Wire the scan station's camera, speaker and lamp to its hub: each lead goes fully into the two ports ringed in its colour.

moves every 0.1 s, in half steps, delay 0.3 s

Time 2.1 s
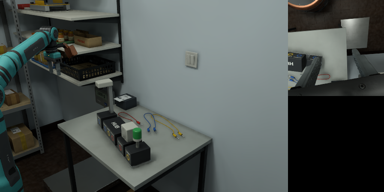C523 R369614616501600501424500565060

R653538436509560484500
R653540435506562483500
R654540438504562482500
R654542439502562482500
R653544442503562482500
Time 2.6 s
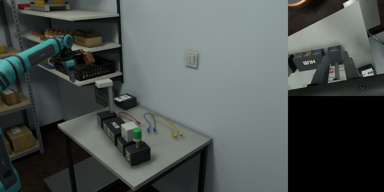C523 R398622605510599506452499588028

R653548443501564482500
R653550447499564484500
R652554450497564484500
R651558455498564484500
R651564460496566484500
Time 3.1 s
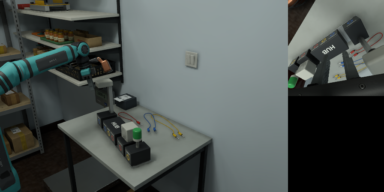C523 R429631594522597502494500600028

R649566466495568485500
R644572473493568485500
R640576482492568486500
R634580493490568487500
R627584506488568487500
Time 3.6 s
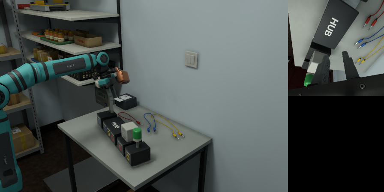C523 R459643585529595488539500592028

R616588520485566487500
R606588534480564486500
R591588550477562484500
R579590563472560485500
R564594575469556486500
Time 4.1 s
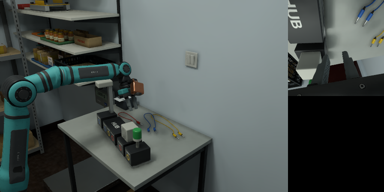C523 R484658584527592470574500568028

R551596578470550489500
R533590564475538491500
R519574544482526496500
R507546522
R501522510
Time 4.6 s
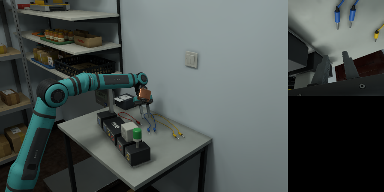C523 R503678597516581443596501528028

hold
hold
hold
hold
hold
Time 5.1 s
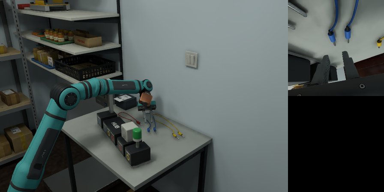C523 R505689603511575435599500517028

hold
R496494498
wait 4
R498514500500502498500
R498532500
R498548500
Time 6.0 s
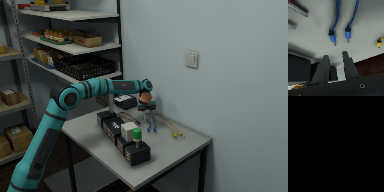C523 R505688603511576435599501517028

R498550498
R498542498
R498536498
R498528500
R498520500
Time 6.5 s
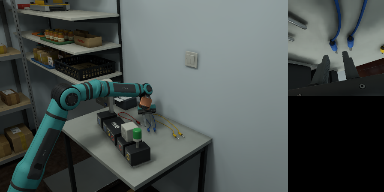C523 R505696603511575435599500516028

R498512500
hold
hold
R498498500500500500472
hold
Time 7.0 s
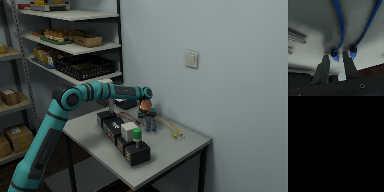C523 R505701603511575435599500516028

hold
R498496498
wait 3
R501476490502498500500
R501450478502496500500
R500420452504486500500
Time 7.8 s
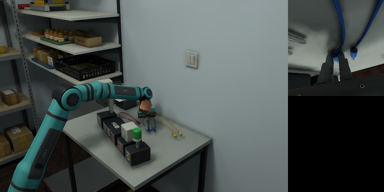C523 R505701603510575435599500516013

R494402428506476501500
R483394409508464501500
R468392402510456501500
R450392406506448500500
R434392415504442500500
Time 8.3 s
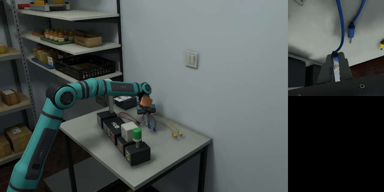C523 R505689595515577438597500524013

R417394429498438498500
R405396441497438497500
R393402454495436496500
R382408465495436496500
R375418474497434496500
